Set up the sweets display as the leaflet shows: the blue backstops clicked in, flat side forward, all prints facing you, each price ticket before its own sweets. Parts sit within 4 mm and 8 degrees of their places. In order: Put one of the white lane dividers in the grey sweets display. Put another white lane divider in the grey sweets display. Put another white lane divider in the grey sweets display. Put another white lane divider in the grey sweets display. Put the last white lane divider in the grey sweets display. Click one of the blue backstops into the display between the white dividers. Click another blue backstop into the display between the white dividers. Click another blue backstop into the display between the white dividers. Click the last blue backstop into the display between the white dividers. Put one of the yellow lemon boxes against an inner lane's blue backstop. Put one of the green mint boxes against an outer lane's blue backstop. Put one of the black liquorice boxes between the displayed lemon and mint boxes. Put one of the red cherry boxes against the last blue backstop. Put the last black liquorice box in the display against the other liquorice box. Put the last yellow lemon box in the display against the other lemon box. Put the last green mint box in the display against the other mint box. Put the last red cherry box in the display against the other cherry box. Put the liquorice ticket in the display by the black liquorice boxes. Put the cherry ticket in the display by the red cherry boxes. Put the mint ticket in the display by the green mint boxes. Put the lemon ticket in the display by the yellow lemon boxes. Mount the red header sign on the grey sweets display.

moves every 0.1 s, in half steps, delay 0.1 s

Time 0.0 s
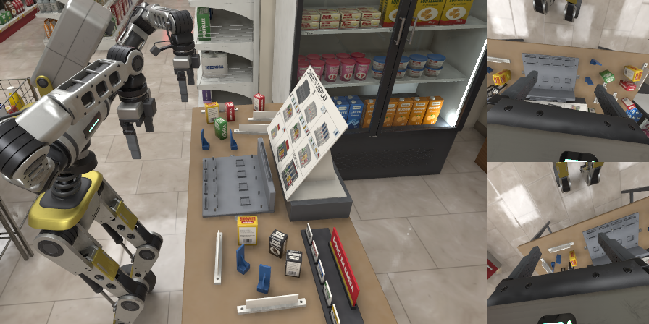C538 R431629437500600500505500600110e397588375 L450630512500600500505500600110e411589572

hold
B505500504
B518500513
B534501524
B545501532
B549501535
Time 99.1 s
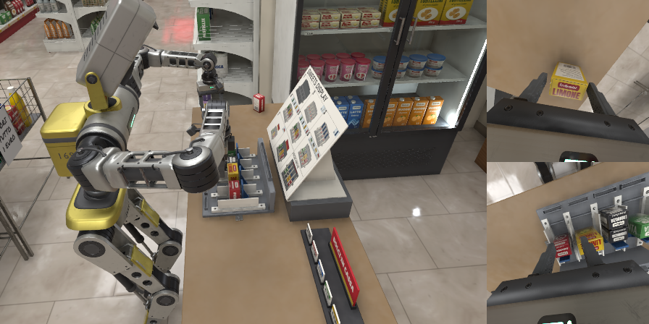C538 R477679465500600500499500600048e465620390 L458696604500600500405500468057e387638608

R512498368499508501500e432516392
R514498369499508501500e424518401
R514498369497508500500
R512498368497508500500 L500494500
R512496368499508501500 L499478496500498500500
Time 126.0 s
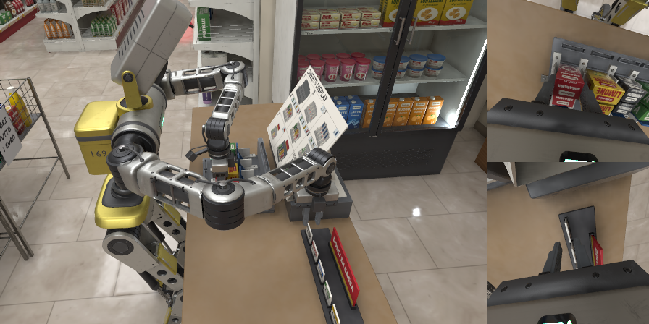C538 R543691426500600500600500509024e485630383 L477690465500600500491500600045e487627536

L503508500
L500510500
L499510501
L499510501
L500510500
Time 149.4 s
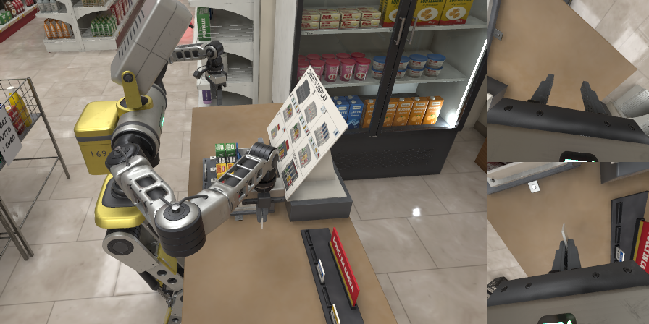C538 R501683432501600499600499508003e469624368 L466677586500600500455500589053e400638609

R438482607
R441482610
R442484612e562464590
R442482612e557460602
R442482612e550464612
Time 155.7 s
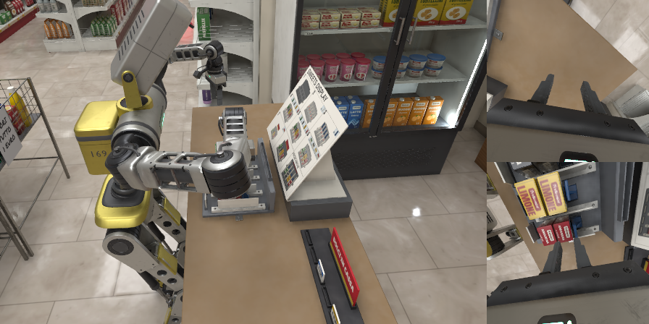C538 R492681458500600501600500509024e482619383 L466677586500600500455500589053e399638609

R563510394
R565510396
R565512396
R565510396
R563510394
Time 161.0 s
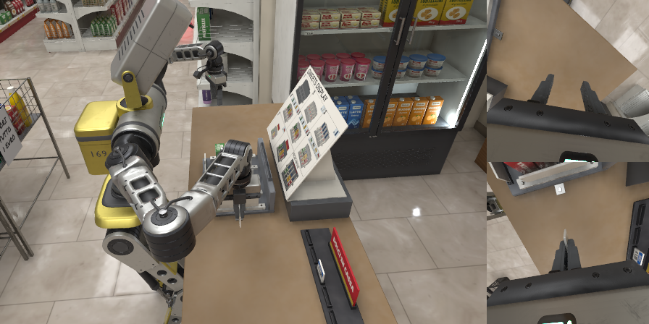C538 R488683433501600500600499509003e467623367 L466677586500600500455500589053e400638609

R437486616
R436486617
R437486616
R439492614501498501500e559460640
R440502613e545468645
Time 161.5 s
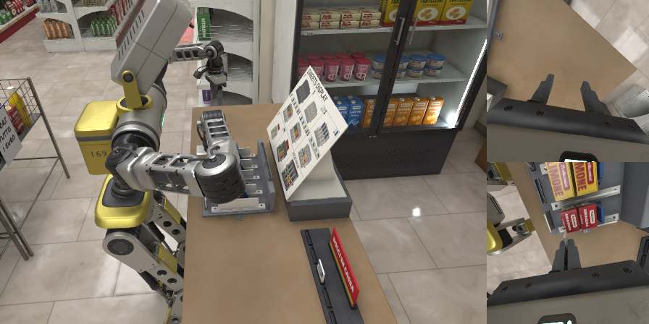C538 R470679467501600499600499509003e488612399 L466677586500600500455500589053e400638609

R448520595
R463542566
R480564537
R491578517
R498568507
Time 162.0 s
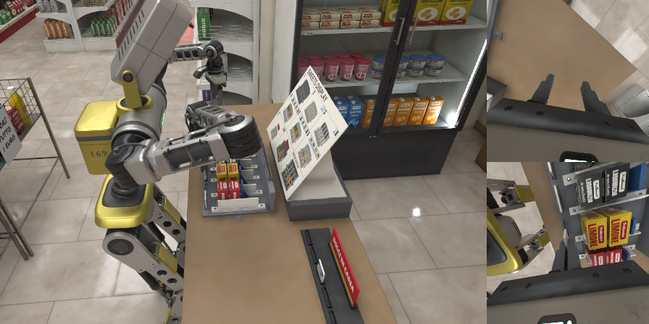C538 R461690482500600499600500509003e495616422 L466677586500600500455500589053e400638609

R500546503
R500524500
R500510500
hold
hold
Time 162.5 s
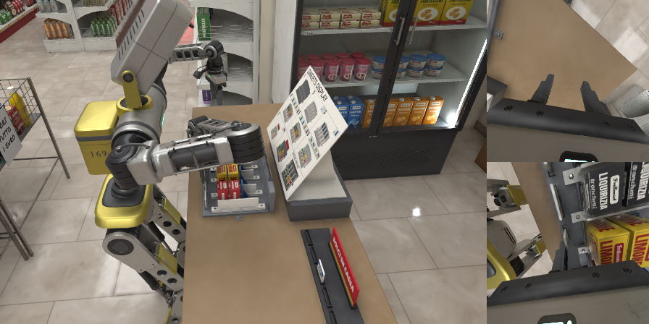C538 R461700482500600500600500509003e496620424 L466677586500600500455500589053e400638609

R500498500
R500500500
R500502500
R500504500
R500508500
R500510500
R500508500
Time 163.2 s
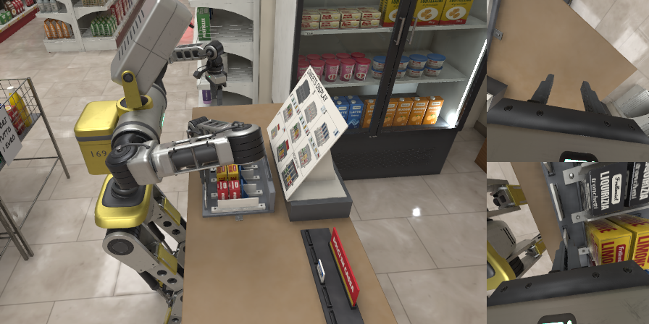C538 R461701482500600500600500509003e496621424 L466677586500600500455500589053e399638609

R500508500
R500510500
R500510500
R500508500
R500506500
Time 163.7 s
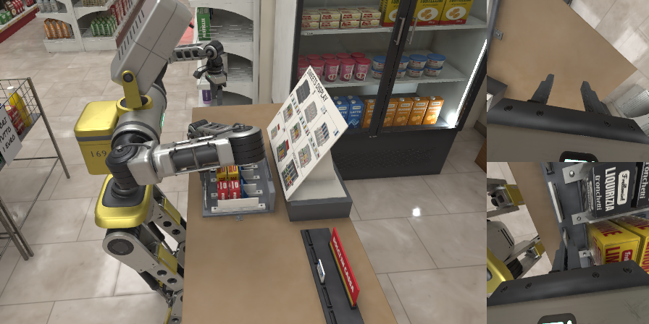C538 R461703482500600500600500509003e496622425 L466677586500600500455500589053e399638609

R500504500
hold
hold
R500500500
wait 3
R500500500500500500513
hold
hold
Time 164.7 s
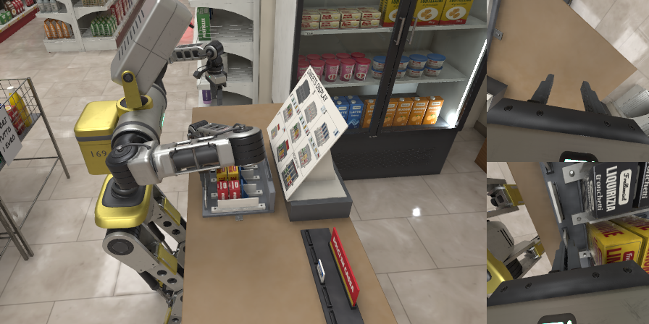C538 R461703482500600500600500509016e496622425 L466677586500600500455500589053e400638609

hold
R500498500
R500486500
R500468500
R500438500
R501410499500500500509
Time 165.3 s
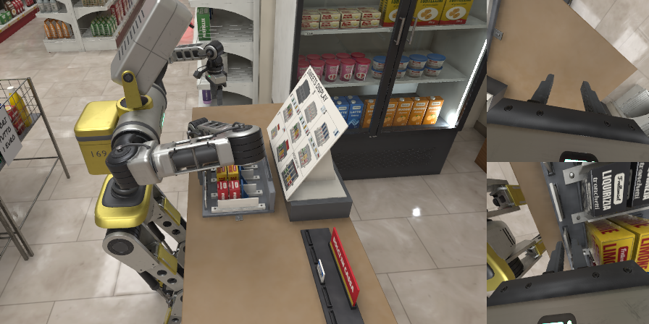C538 R461698482500600500600500509016e495618423 L466677586500600500455500589053e400638609

R509408492
R522422483
R550444460
R578466437
R593486424
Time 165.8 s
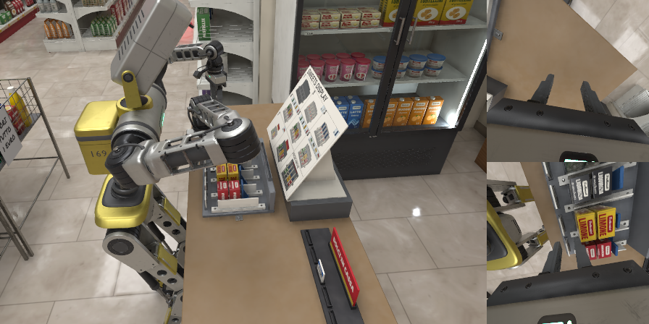C538 R469678476500600501600500509025e490612404 L466677587500600500455500589053e399638609

R598498420e467522401
R598502420
R600504420
R602506419
R601506417
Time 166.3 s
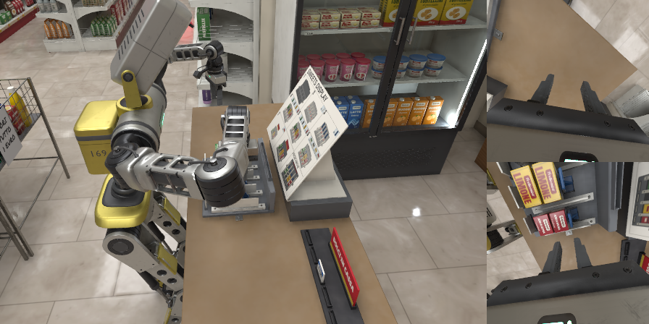C538 R496677454500600501600500509025e481619381 L466677586500600500455500589053e399638609

R599506419
R600506420
R600506420e491510487
R602506419e499504499
R602506419
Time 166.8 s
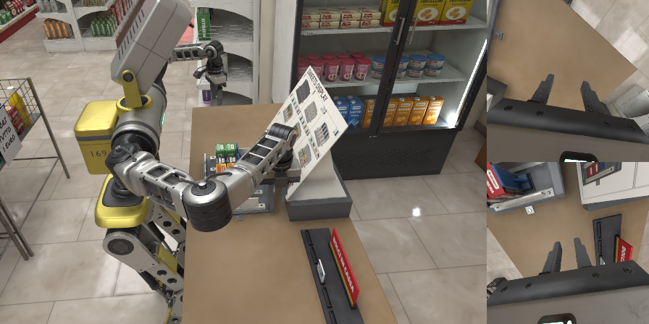C538 R526678429499600501600501509025e477623376 L466677586500600500455500589053e399638609

R602504422
R599506422
R599506422
R588506431
R575504443
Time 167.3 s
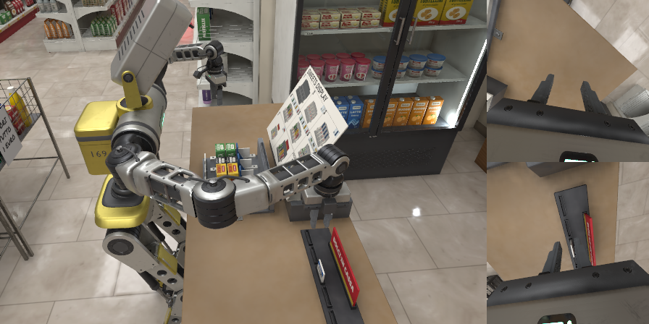C538 R550680409499600501600501509025e484626384 L466677586500600500455500589053e400638609

R554502462
R534502478
R518500490
hold
R501500501499502499500
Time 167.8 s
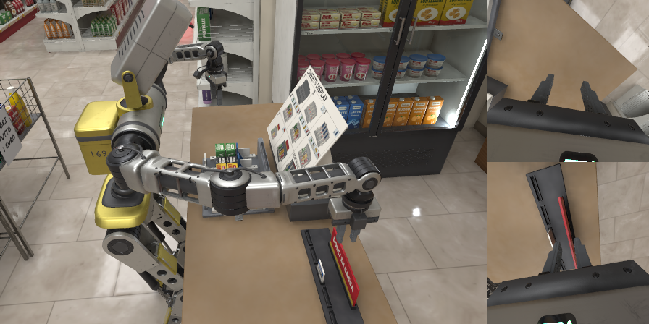C538 R560680401500600501600500509025e489628391 L466677586500600500455500589053e400638609

hold
hold
R500510500
R500522500
R500542497
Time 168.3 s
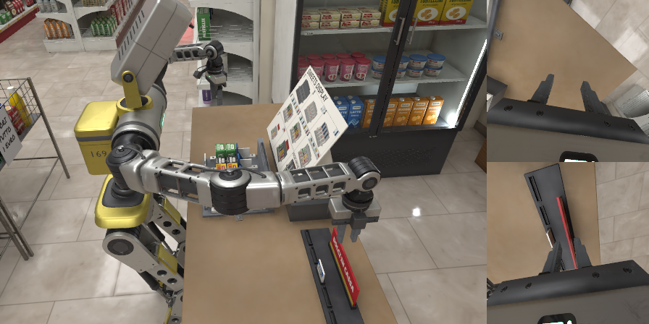C538 R560682401500600500600500509025e489628390 L466677586500600500455500589053e400638609

R500554497
R500556500
R499548501
R500534500
R500520500500500500475
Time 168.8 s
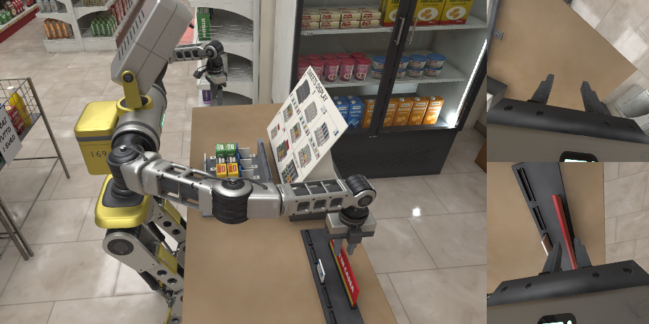C538 R560695401500600500600500508025e489634390 L466677586500600500455500589053e400638609

hold
R500502500
hold
hold
hold
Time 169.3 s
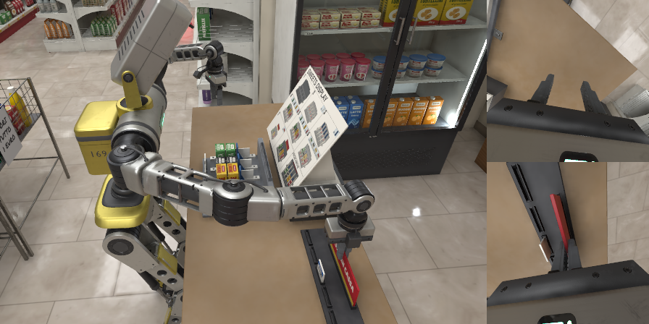C538 R560696401500600500600500509004e489635390 L466677586500600500455500589053e400638609

R500498500
R500484500
R500464500
R500436500
R497414503
R487414509
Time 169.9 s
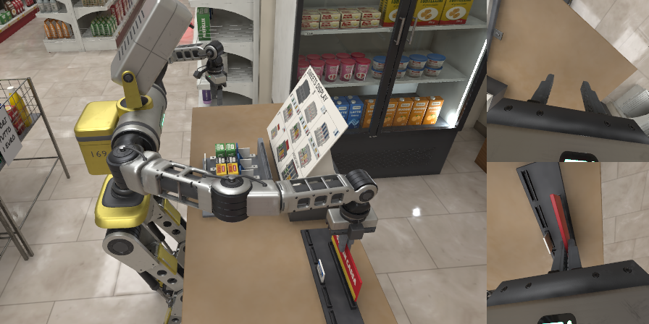C538 R560683401500600500600500509004e488629390 L466677586500600500455500589053e400638609

R474428518
R449446533e471464462
R425462549
R408476559
R403484566
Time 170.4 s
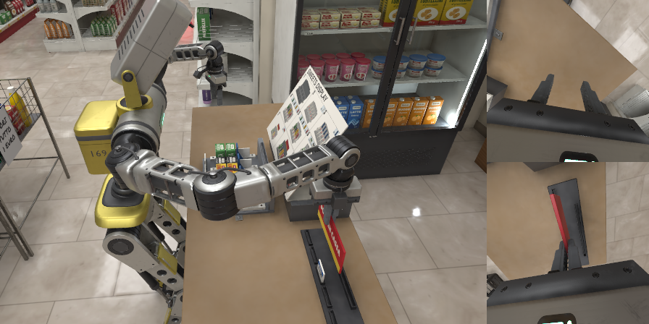C538 R544670412501600500600499509004e480621379 L466677586500600500455500589053e399638609

R407488576
R413490586
R427490598e508484515
R441490607e522474537
R455488614
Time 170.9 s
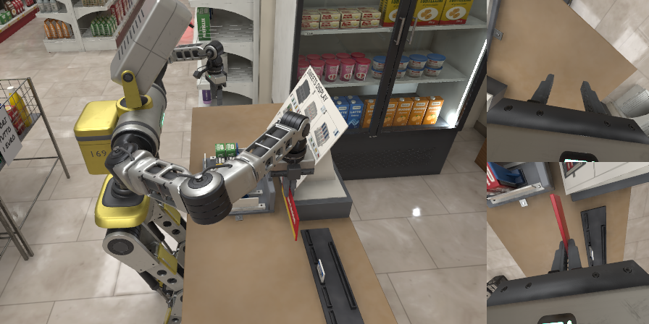C538 R522666436501600500600499509004e478617379 L466677586500600500455500589053e399638609

R464488616
R474488618
R482488621
R487486623
R491488621e527480605
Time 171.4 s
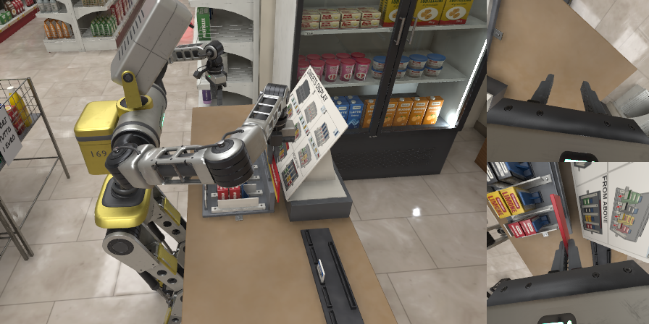C538 R516663469500600499600500508004e490612402 L466677586500600500455500589053e400638609

R490494620
R490500617
R492514599501498499500
R495532575
R498536542
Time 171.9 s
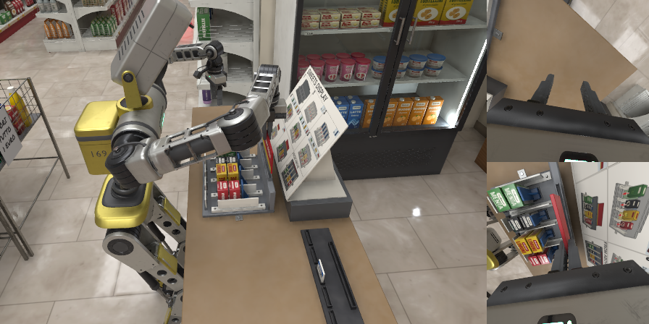C538 R513666499500600500600500509004e493612428 L466677586500600500455500589053e400638609

R501528516
R500516503
R500506500
hold
hold
hold
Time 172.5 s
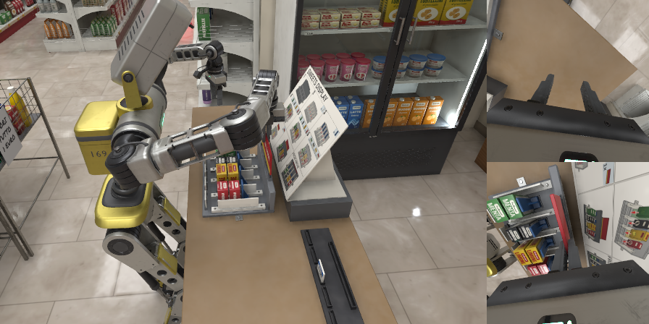C538 R513669500500600500600500509004e494614430 L466677586500600500455500589053e400638609

hold
R500502500500500503500
R501502499
R501506499
R500508500
R500510500
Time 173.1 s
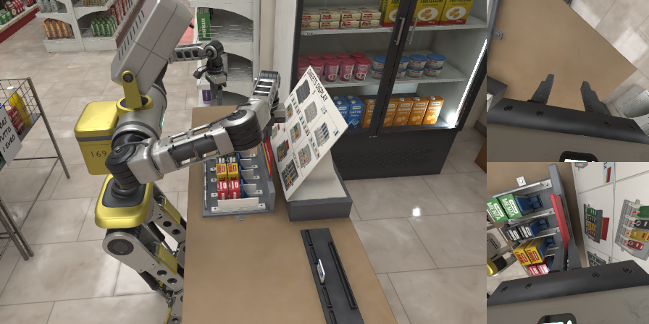C538 R513670500499600500600501509004e494615430 L466677586500600500455500589053e400638609

R500510500
R500510500
R500510500
R501510501
R501510501
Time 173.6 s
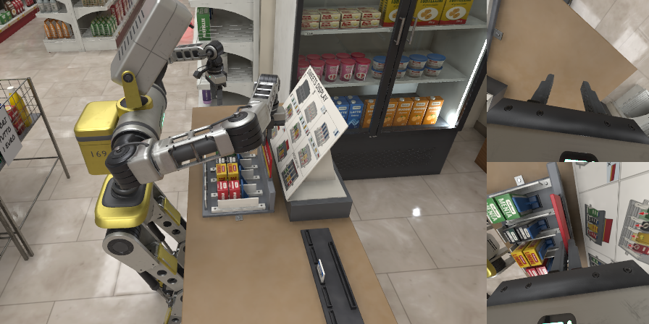C538 R513673500499600500600501509004e495616430 L466677586500600500455500589053e400638609

R500510500
R500510500
hold
hold
R500500500
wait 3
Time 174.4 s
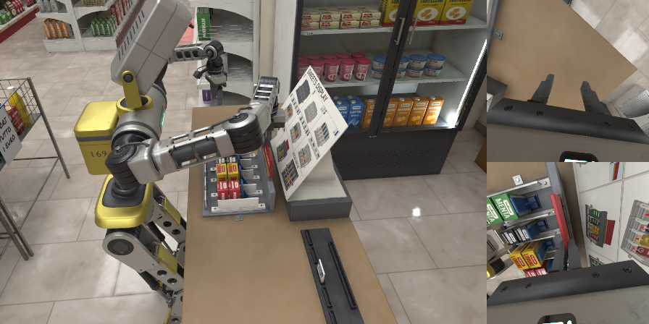C538 R513675500499600500600501509004e495617430 L466677586500600500455500589053e400638609

R500500500500500500513
hold
hold
hold
R500496500
R500482500
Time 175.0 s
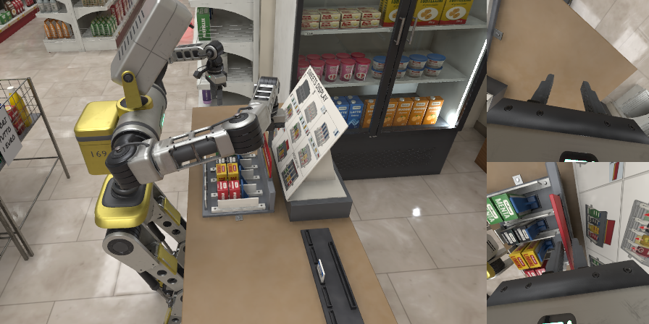C538 R513674500499600500600501509017e495616430 L466677586500600500455500589053e400638609

R500466497
R499448484
R496440463500500500533
R490454426
R487474393
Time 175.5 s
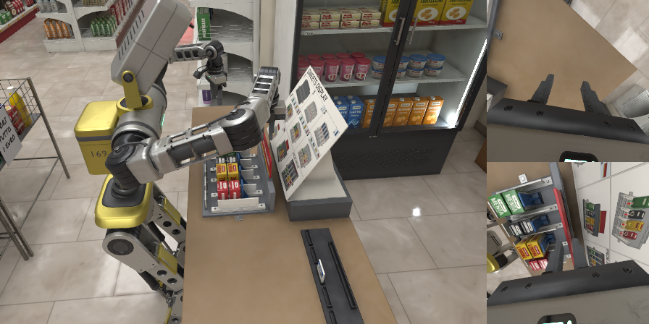C538 R513663494499600500600501509046e493611421 L466677586500600500455500589053e400638609

R484492377
R482502373
R482506373e459510383
R484508372e449512387
R483510370
